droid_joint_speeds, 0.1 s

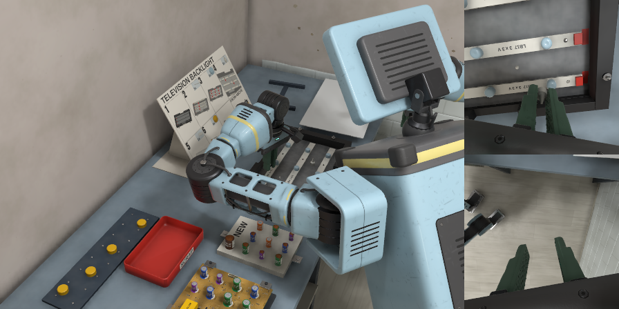R joints 114 55 -59 122 -85 112 8, 439 -261 143, 1 -1 -100, 85 -52 1, 36. L joints 115 38 -73 105 86 -102 84, 515 175 79, 0 0 -100, -33 95 0, 13. Torso joints 285. Base. Camera -576 804 1025, 74 -34 -59, -42 -91 1

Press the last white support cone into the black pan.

[0.01, -0.01, 0.00, 0.01, 0.00, 0.01, 0.02, 0.67, -0.10, -0.33, -0.09, -0.21, -0.19, 0.10, 0.19, 1.00, 0.000, 0.000, 0.000, 0.00]
